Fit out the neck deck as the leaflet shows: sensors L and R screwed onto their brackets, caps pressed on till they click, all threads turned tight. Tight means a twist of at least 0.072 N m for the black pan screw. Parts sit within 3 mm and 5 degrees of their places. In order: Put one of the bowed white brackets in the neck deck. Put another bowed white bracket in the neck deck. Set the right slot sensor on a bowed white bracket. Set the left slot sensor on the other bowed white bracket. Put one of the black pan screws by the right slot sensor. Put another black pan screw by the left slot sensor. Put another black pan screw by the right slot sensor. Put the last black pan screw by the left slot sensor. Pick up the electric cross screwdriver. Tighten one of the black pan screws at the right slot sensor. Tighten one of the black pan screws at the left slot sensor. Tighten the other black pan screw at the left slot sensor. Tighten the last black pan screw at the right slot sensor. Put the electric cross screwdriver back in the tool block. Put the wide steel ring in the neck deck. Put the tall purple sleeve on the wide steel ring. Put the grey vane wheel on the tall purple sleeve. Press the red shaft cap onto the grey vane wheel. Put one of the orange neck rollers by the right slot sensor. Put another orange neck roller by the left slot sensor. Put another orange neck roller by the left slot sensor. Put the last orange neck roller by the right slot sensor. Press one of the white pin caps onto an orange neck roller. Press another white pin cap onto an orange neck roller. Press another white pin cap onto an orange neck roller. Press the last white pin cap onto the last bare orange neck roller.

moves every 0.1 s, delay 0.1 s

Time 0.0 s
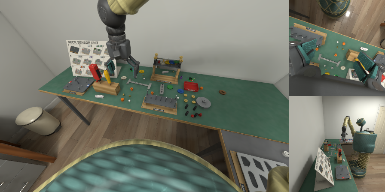C548 R471568353500600500402500520112e561459292 E512549

hold
R500498500
R500493500e500493500
R500487500e500486500
R499481500e500481500
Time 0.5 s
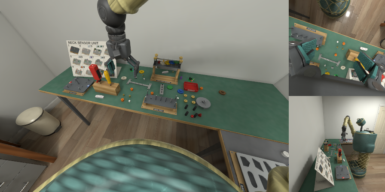C548 R471567353500600500402500520112e561460291 E512549

R499476500e500479499
R500474500e501478498
R500477500e501479499
R500480500e500480500
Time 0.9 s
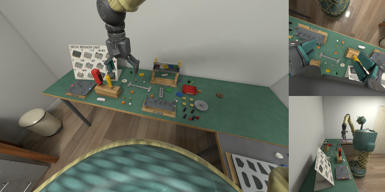C548 R471566353500600501402500520112e562460291 E512549

R500480500e500479500
R500479500e500479500
R500479500e500479500
R500479500e500479500
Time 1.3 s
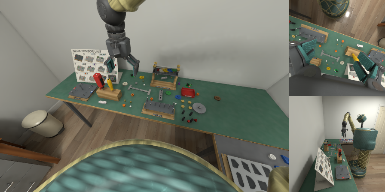C548 R471566353500600501402500520112e562460291 E512549

R500480500e500479500
R499479499e500479500
R500479499e500479500
R500479500e500479500
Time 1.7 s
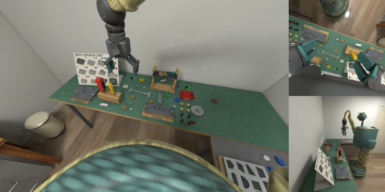C548 R471566353500600500402500520112e562460291 E512549

R500480500e499479500
R500482500e499480501
R500487500e499482503
hold
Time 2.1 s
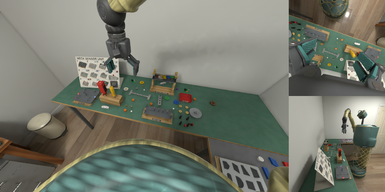C548 R471567353500600501402500520112e562460291 E512549

hold
R500500500
hold
hold
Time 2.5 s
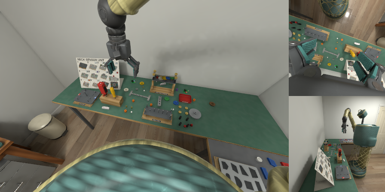C548 R471568353500600500402500520112e561459292 E512549

hold
B500500503
B500500508
B500500515
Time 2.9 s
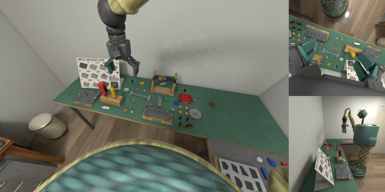C548 R471568353500600501402500520112e561459291 E512549

B500500521
R498500500 B500500528
B500500535
B500500541
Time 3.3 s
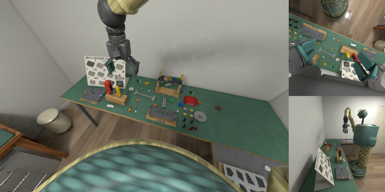C548 R471568353500600500402500520112e562459291 E512549

B500500547
B500500552
B500500557
B500500562
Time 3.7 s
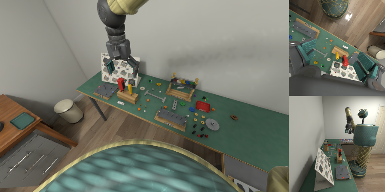C548 R471568353500600500402500520112e562459290 E512549

B500500567
R499500500 B500500572
B500500575
B500500578
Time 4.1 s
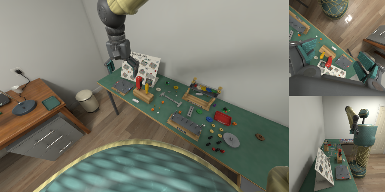C548 R471568353500600500402500520112e563459290 E512549

R499499499 B500500581
B500500583
B500500584
B500500585
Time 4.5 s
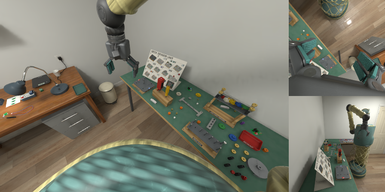C548 R470568353500600500402500520112e563459290 E512549

B500500586
B500500587
B500500586
B500500584
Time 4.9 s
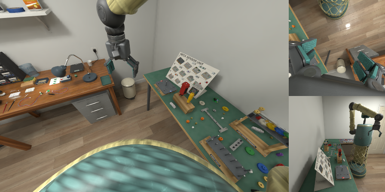C548 R471568353500600500402500520112e563459289 E512549

B500500582
B500500581
B500500579
B500500575
